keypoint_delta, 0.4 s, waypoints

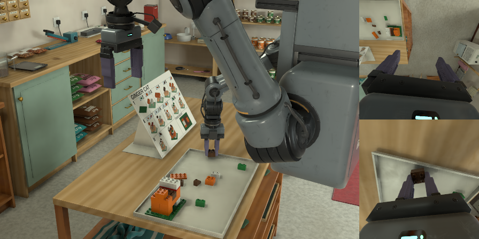R 137 797 1571, 0 100 0, 100 0 3, 30. L -136 298 991, 0 100 0, -53 0 -85, 94. Base. Camera 831, 0 38 92, 100 0 0

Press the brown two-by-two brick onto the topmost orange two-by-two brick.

R462412419529499496467500503 L500500500 B500500500
